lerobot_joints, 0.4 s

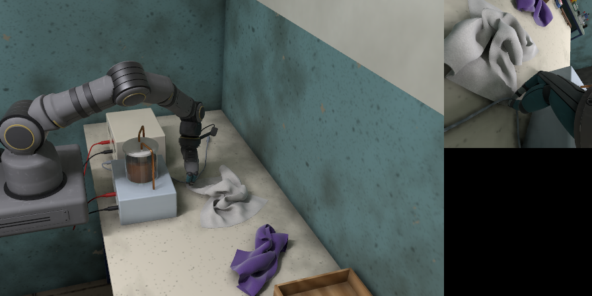R joints 12 63 43 85 123 -73 -31, 482 93 18, -5 28 -96, -19 -94 -27, 0, tips 13 31 104, 14 45 105, 5 37 53. Torso joints 582. Base. Camera 178 -1083 836, 28 82 -50, 95 -30 4
{"j1.pos": 12.2, "j2.pos": 62.7, "j3.pos": 42.7, "j4.pos": 85.3, "j5.pos": 122.8, "j6.pos": -73.3, "j7.pos": -30.9, "grip.pos": 0, "thumb_x.pos": 13.5, "thumb_y.pos": 31.4, "thumb_z.pos": 104.2, "index_x.pos": 14.1, "index_y.pos": 44.9, "index_z.pos": 104.9, "middle_x.pos": 5.5, "middle_y.pos": 37.5, "middle_z.pos": 53.5, "t1.pos": 581.9, "forward.pos": 0.0, "left.pos": 0.0, "turn_left.pos": 0.0}

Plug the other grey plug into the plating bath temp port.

{"j1.pos": 23.4, "j2.pos": 60.7, "j3.pos": 48.5, "j4.pos": 93.3, "j5.pos": 121.5, "j6.pos": -62.0, "j7.pos": -47.9, "grip.pos": 0, "thumb_x.pos": 13.2, "thumb_y.pos": 32.7, "thumb_z.pos": 104.1, "index_x.pos": 13.8, "index_y.pos": 43.4, "index_z.pos": 104.4, "middle_x.pos": 5.5, "middle_y.pos": 36.8, "middle_z.pos": 59.1, "t1.pos": 581.9, "forward.pos": 0.1, "left.pos": 0.0, "turn_left.pos": 0.0}
